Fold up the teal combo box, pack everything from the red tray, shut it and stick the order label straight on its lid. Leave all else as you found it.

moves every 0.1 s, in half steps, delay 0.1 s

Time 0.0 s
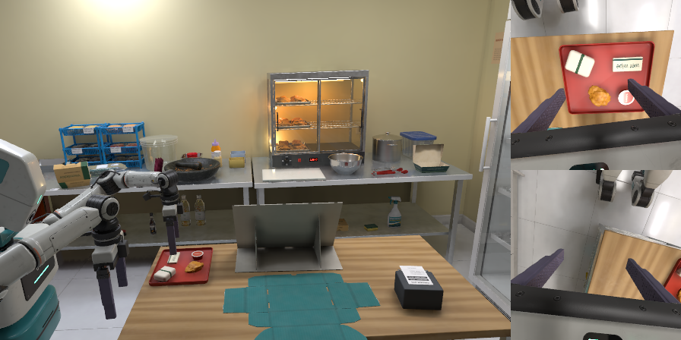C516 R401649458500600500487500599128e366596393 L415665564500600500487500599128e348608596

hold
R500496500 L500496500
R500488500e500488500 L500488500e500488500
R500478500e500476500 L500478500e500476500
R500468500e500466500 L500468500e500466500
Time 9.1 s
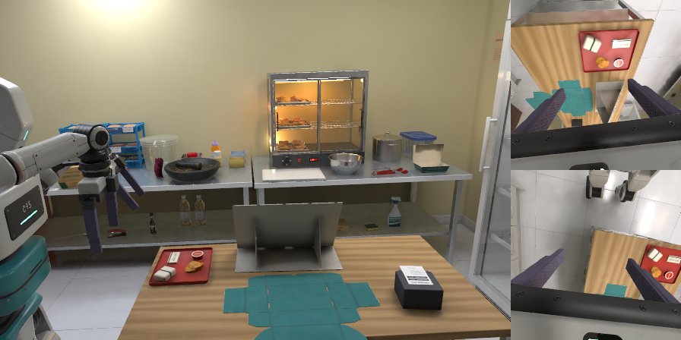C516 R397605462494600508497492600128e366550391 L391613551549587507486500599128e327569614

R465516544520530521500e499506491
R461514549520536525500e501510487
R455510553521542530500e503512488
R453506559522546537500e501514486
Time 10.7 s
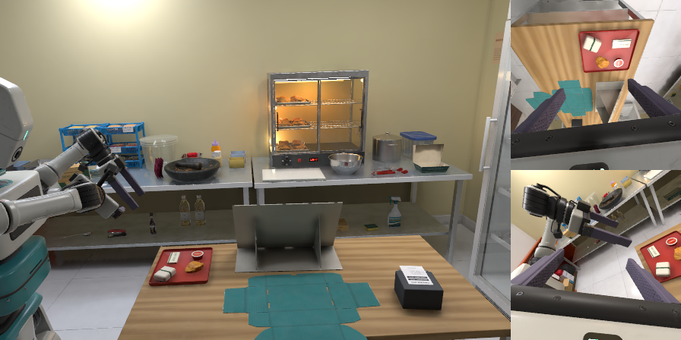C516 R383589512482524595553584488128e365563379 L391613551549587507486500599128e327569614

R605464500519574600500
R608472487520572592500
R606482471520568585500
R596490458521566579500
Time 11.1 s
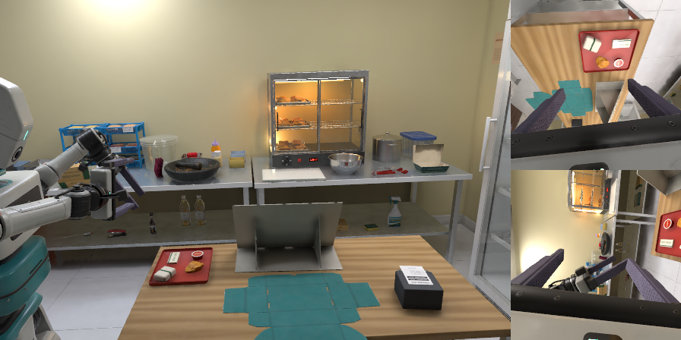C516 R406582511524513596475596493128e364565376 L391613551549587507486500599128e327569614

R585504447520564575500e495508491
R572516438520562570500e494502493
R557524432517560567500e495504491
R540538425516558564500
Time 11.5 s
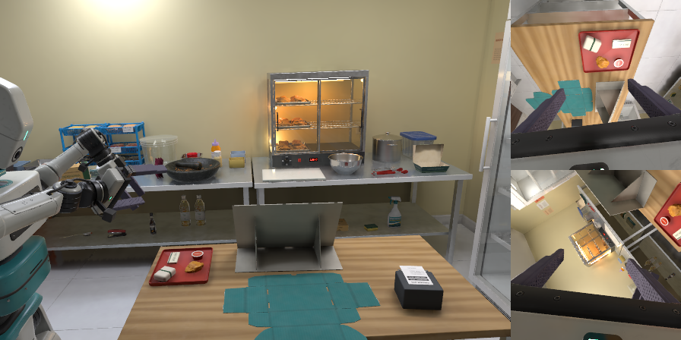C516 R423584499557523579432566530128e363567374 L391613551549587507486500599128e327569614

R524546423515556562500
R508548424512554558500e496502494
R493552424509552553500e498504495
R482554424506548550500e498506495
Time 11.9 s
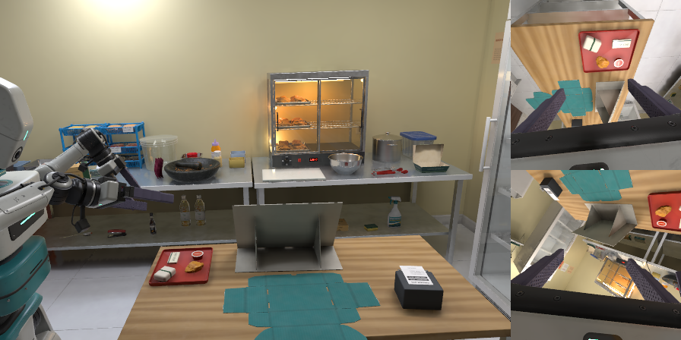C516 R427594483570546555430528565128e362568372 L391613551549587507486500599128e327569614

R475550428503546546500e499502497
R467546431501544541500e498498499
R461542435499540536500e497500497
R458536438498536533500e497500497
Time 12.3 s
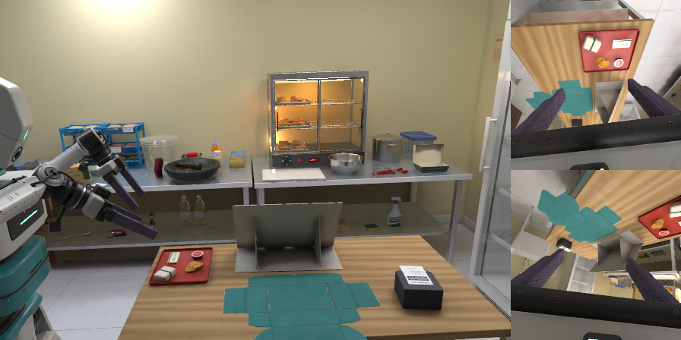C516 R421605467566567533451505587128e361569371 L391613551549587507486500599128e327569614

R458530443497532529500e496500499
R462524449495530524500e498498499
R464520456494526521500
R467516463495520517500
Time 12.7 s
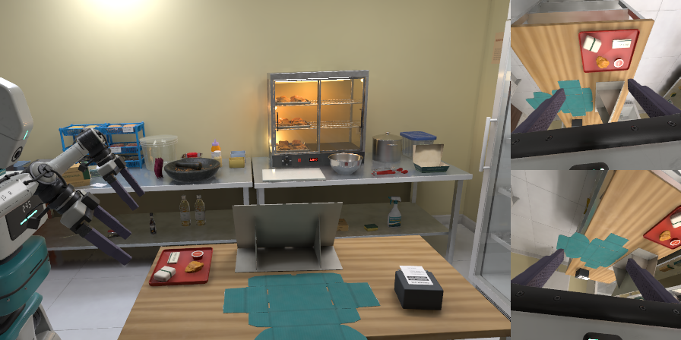C516 R411611454557581517473499596128e360569370 L391613551549587507486500599128e327569614

R473510470495516513500e502502501
R478508474496512511500e504506501
R485506483497510507500
R493502491499506504500
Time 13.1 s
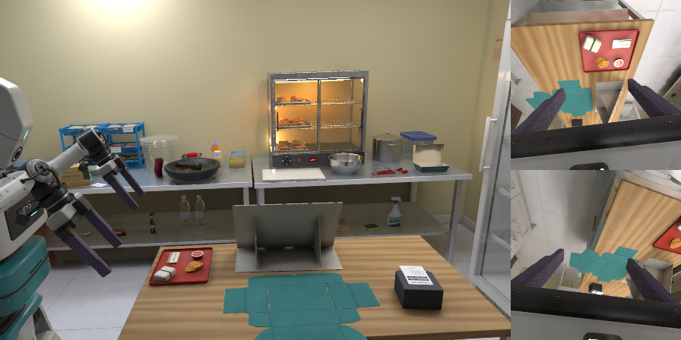C516 R406613448550586508485499599128e360569370 L391613551549587507486500599128e327569614

R497500497
hold
hold
hold
B500500502
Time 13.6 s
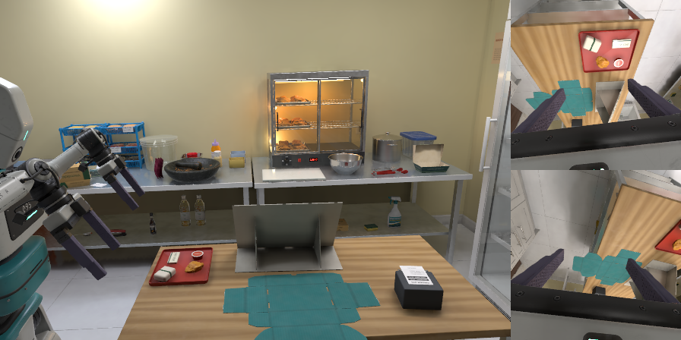C516 R405613447550587507487500599128e360569370 L391613551549587507486500599128e327569614

B500500507
B500500513
B500500519
B500500524
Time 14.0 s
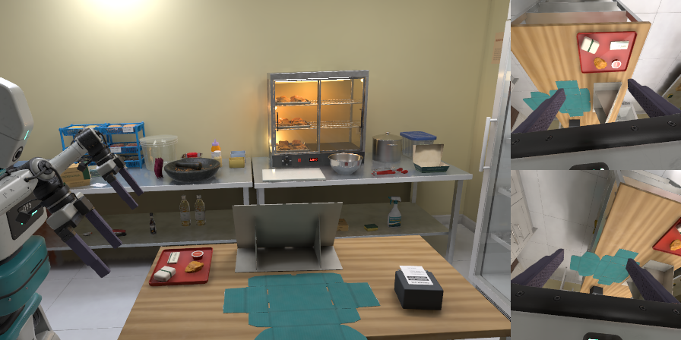C516 R406613451549587509483500599128e364569372 L388613555549587509483500598128e323569615

R499500502 B500500530
L497500501 B500500535
B500500540
B500500544
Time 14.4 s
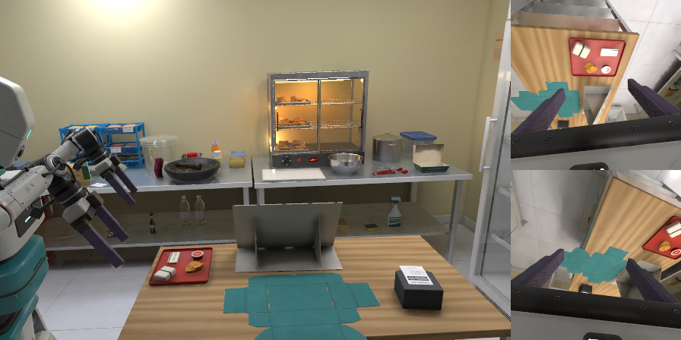C516 R409613464548587514473500596128e375569380 L380613564548587514472500596128e309569617

B500500549
B500500554
B500500559
R501500503 L499500502 B500500562
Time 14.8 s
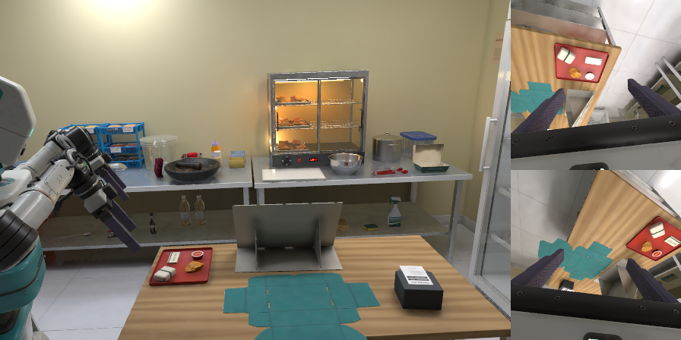C516 R411613483545587522457500590128e391569395 L366613577545587522457500590128e287569618

B500500566
B500500569
B500500572
B500500575
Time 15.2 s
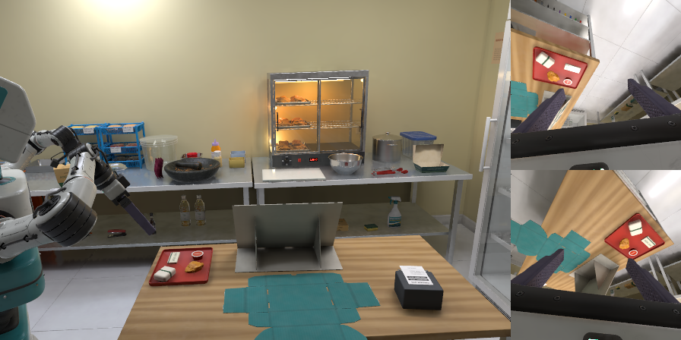C516 R410613507540587530439500580128e408569418 L346613591540587531439500579128e259569614

B500500578
B500500580
B500500581
B500500583
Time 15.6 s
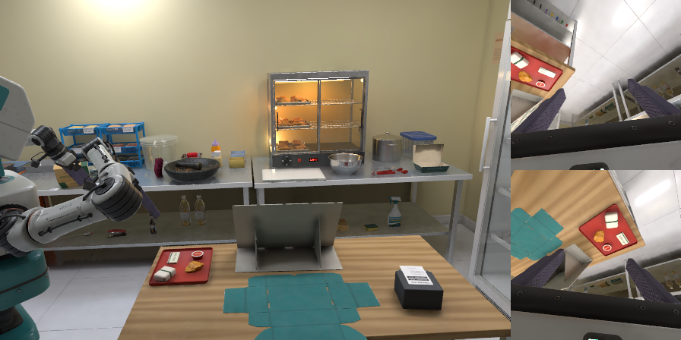C516 R401613535531587539422500562128e421569447 L319613600531587539422500562128e229569601

B500500584
B500500585
B500500585
B500500584
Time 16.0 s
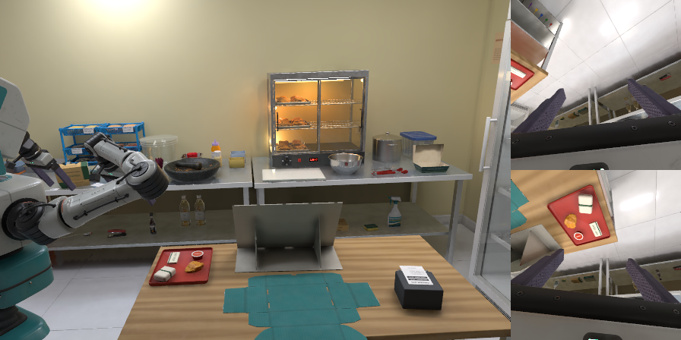C516 R385613561520587546408500540128e427569481 L288613602520587546408500540128e202569580

B500500584
B500500583
B500500582
B500500581
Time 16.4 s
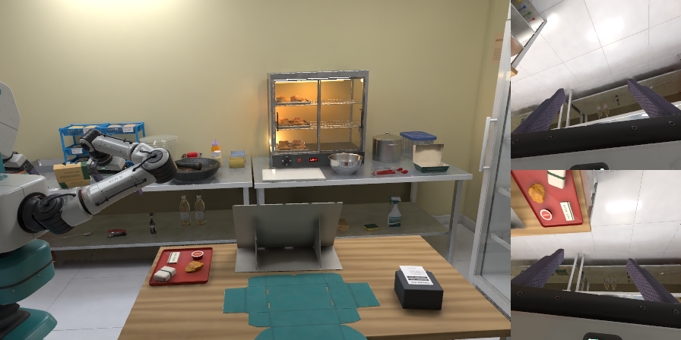C516 R363613581508587549401500516128e424569515 L259613597508587549401500515128e181569554

B500500579
B500500576
B500500574
B500500571
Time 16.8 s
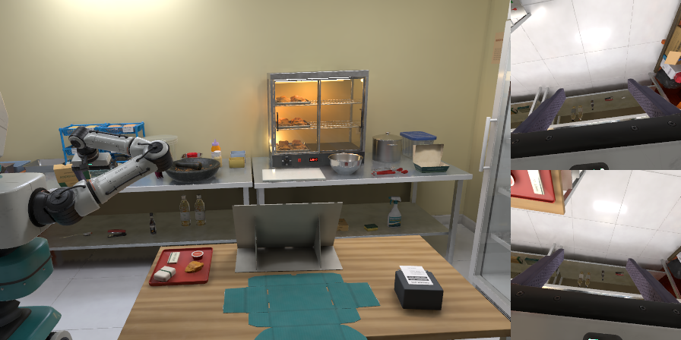C516 R338613594496587550400500492128e413569545 L234613585496587550400500492128e168569525

B500500567
B500500564
B500500560
B500500556
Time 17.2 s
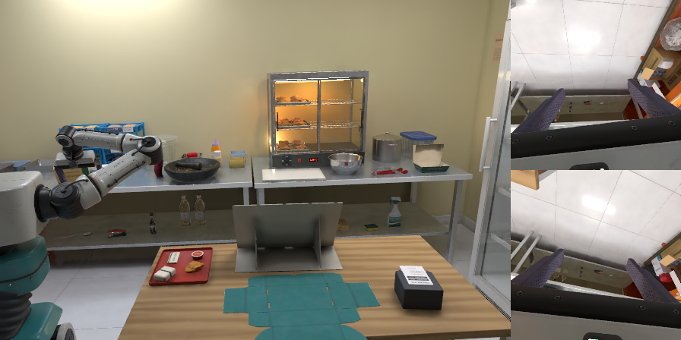C516 R316613601486587548404500472128e399569567 L215613571486587548404500472128e162569499

B500500552
B500500547
B500500542
R503500499 L502500501 B500500537
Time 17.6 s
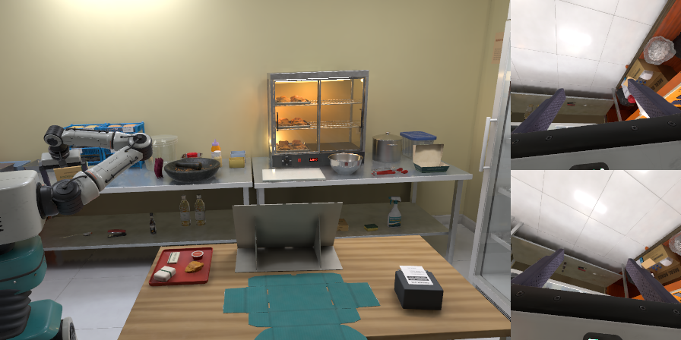C516 R299613603479587545409500459128e386569581 L203613559479587545409500458128e162569480

B500500532
B500500527
B500500521
B500500515
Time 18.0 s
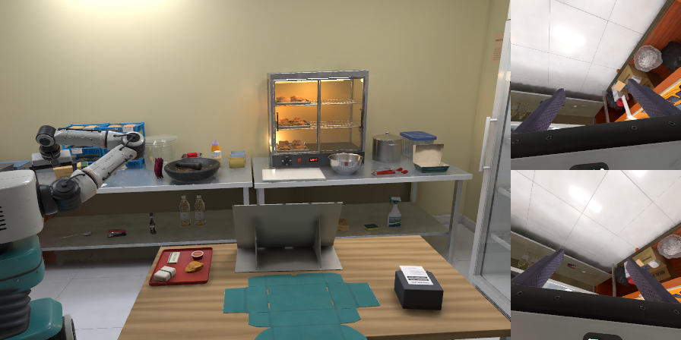C516 R289613603475587544413500451128e378569589 L198613551475587543413500451128e163569469

R502500501 L501500503 B500500510
hold
hold
hold
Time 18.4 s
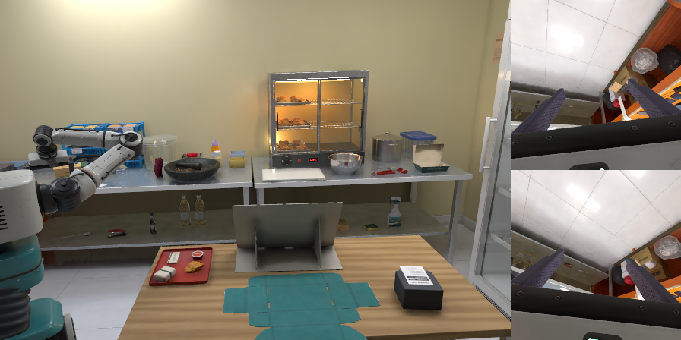C516 R287613603474587543414500449128e376569590 L197613549474587543414500449128e163569467

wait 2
B501500499
B504500497
B508500494
B512500490
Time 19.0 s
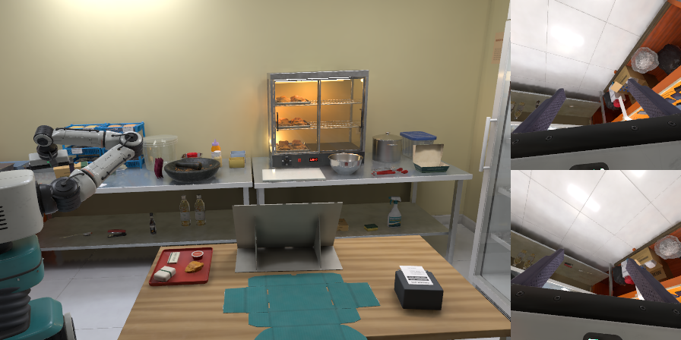C516 R288613603475586543413500450128e377569591 L197613551475587543414500450128e162569470

B515500487
B518500485
B522499482
B525499479
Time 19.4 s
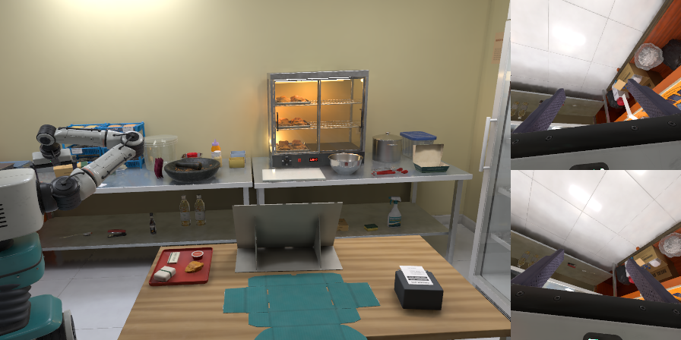C516 R289613610476586544411500454128e378569594 L196613561476587544412500453128e158569483

B529499476
B532500474
B535500471
B538499469
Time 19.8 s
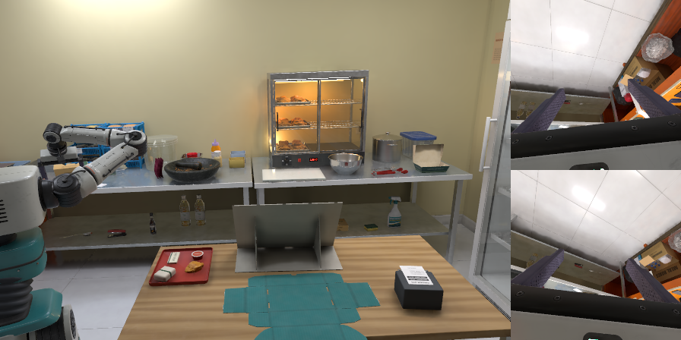C516 R292613621480586546408500461128e379569599 L196613580480587546408500460128e152569506

R502500501 L501500503 B541498466
B544498463
B546498461
B549498459
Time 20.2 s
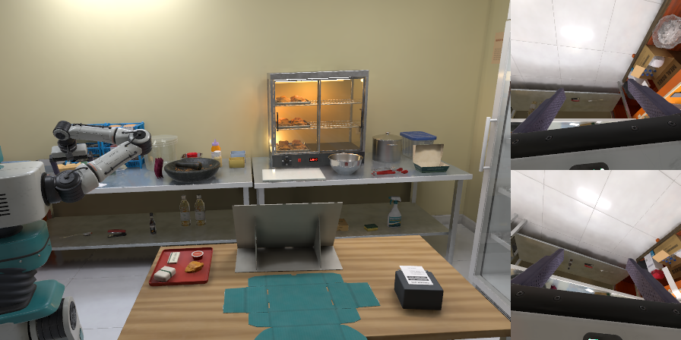C516 R299613637485586548404500471128e383569606 L198613607485587548404500470128e146569539

B552498457
B555498455
B557498453
B559498451
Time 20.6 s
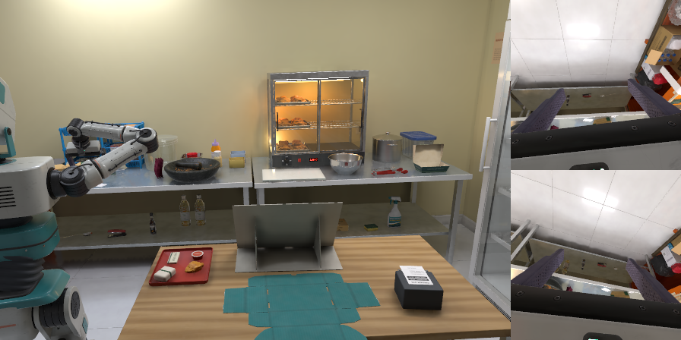C516 R309613656492586550401500484128e388569614 L205613640491587549401500483128e144569580

B561497449
L502500501 B564497447
B566496445
R502502501 B567496444
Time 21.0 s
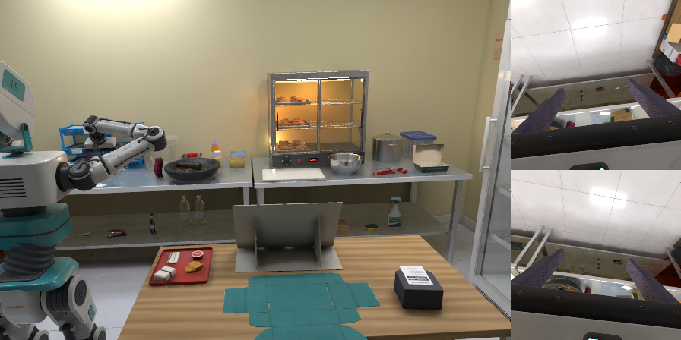C516 R324613677500586550400500500128e396569622 L219613677499587550400500499128e150569629

B568496443
B569497442
B571497441
B572496440
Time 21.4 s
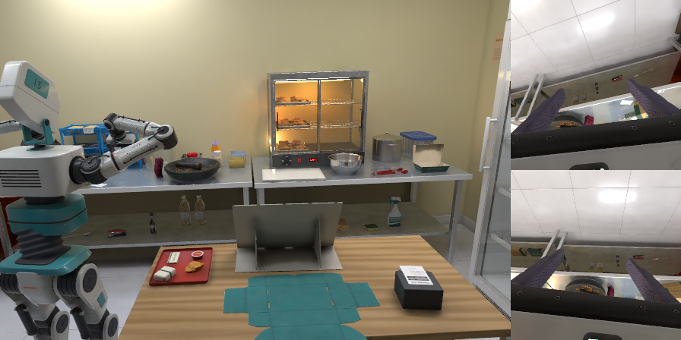C516 R344613696508586550402500517128e405570630 L241613715508587549401500517128e164569680

B573496439
B574496439
B575496438
B575495438
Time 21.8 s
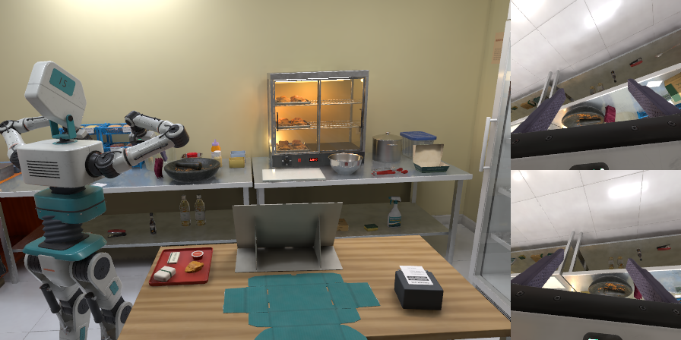C516 R369613713517586547406500535128e417570636 L271613750517587547406500535128e189569731

B575495437
B575496437
B575496437
B575496438
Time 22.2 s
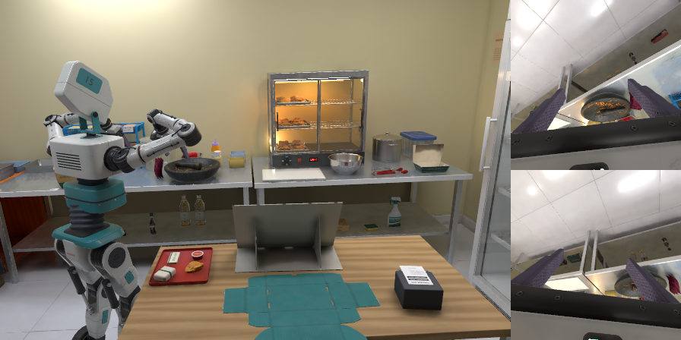C516 R397613724526586543415500553128e430570640 L308613780526587543415500553128e225569776

B575496438
B575496438
B574496439
B573496440
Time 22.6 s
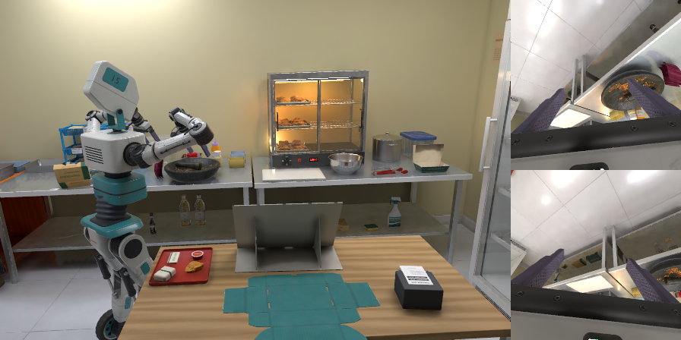C516 R427613731534586537427500568128e443570642 L350613802533587537426500568128e267569814

B571496440
B570496441
B569496443
B568497444
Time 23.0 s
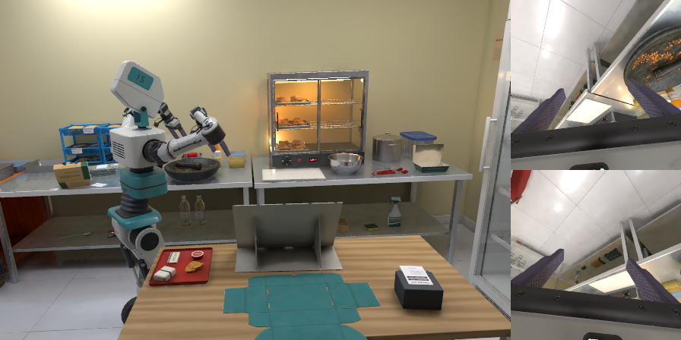C516 R456613731540586530440500580128e455570640 L394613815540587530440500580128e314569842

B566497445
B564497446
B562497448
B560497450
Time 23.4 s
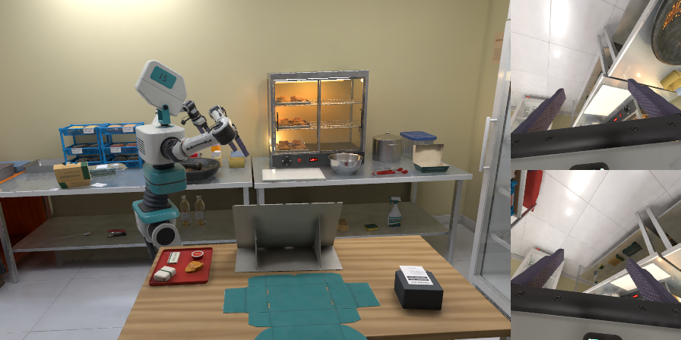C516 R483613726545587523454500589128e466570638 L435613820544587523454500589128e360569860

B558497452
B556498454
B554498456
B551498458
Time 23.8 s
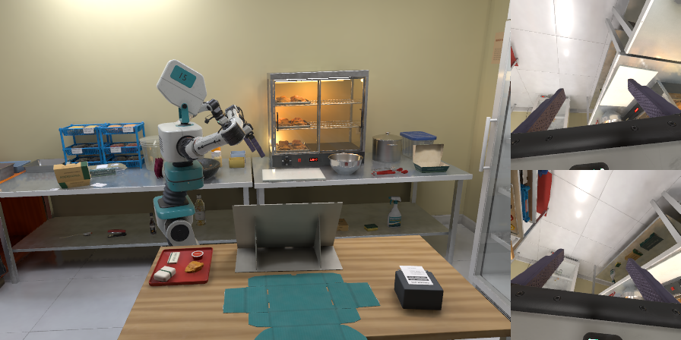C516 R505613719547587516468500595128e476570634 L472613819547587516468500595128e402569869

B548498460
B545499462
B542499465
B539499467
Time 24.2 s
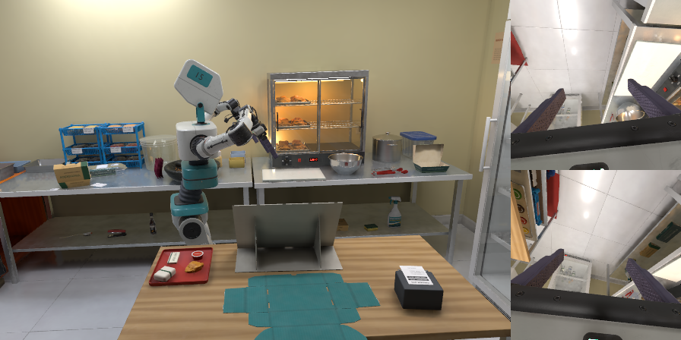C516 R522613711549587511480500598128e483570630 L501613813549587511479500598128e437569872

B536499470
B533499472
L497500501 B530499475
R499498502 B527499478
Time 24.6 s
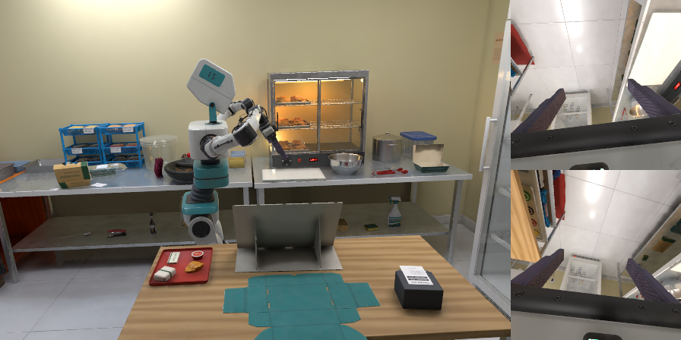C516 R534613703550587506489500599128e487570626 L523613807549587506488500599128e463569871

B524500481
B520500483
B516500486
B513500489
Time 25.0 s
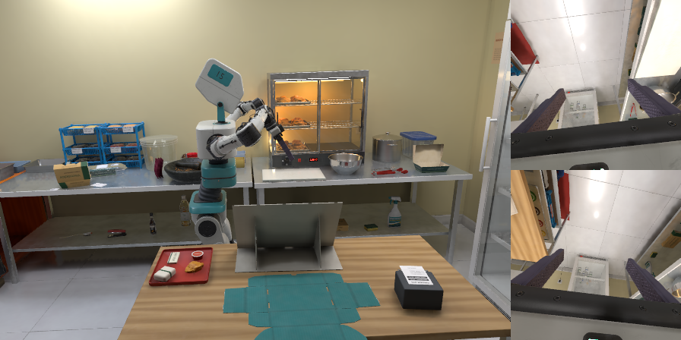C516 R542613698550587503494500600128e490569624 L536613803550587503494500600128e479569870

R500500500 B510500492
B506500495
hold
hold
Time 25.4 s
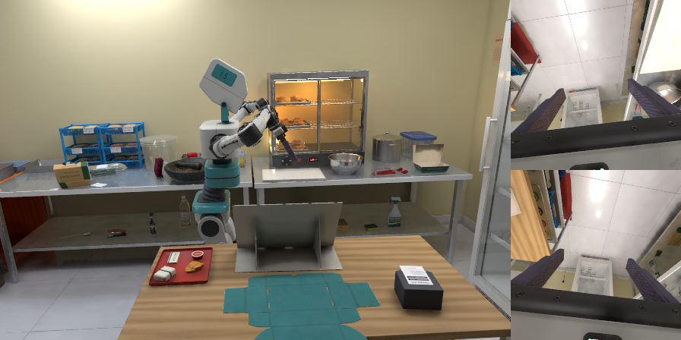C516 R545613696550587502496500600128e491569623 L541613801550587502496500600128e484569869

hold
hold
hold
B503500496
